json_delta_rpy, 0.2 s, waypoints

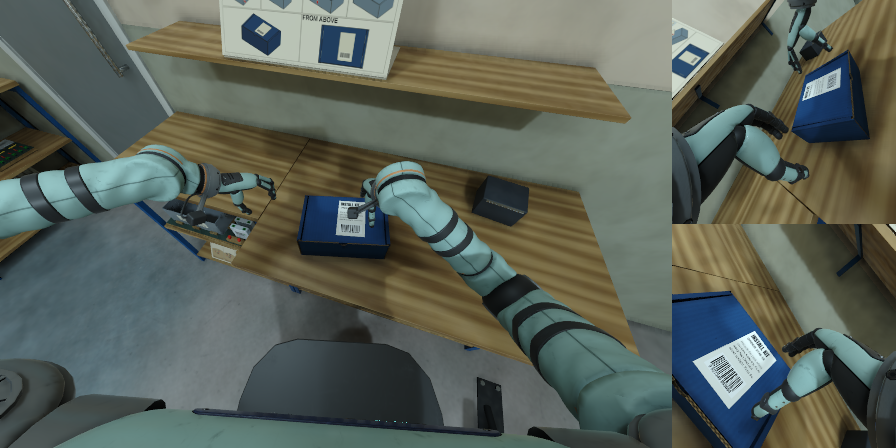R 483 -51 924, 4 2 -100, 98 18 4, 81, tips 13 -9 104, 17 84 106, 3 87 105. L 462 208 950, 11 -14 -98, -63 75 -18, 53, tips 13 -7 105, 18 -72 106, 4 -72 105. Base. Head 3 49. Camera 131 6 1364, 56 4 -83, 6 -100 -1

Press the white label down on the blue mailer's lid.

{"right": {"position": {"x": -4.5, "y": -34.2, "z": 6.2}, "rotation": {"roll": 0.4, "pitch": -1.5, "yaw": 9.3}, "thumb": {"thumb_x": 0.0, "thumb_y": -0.4, "thumb_z": 0.0}, "index": {"index_x": 0.5, "index_y": 2.8, "index_z": -1.1}, "middle": {"middle_x": 0.0, "middle_y": 0.1, "middle_z": -0.1}}, "left": {"position": {"x": -0.2, "y": -0.5, "z": 0.2}, "thumb": {"thumb_x": 0.1, "thumb_y": 0.0, "thumb_z": 0.0}, "index": {"index_x": 0.0, "index_y": -0.2, "index_z": 0.0}, "middle": {"middle_x": 0.0, "middle_y": -0.2, "middle_z": 0.0}}}
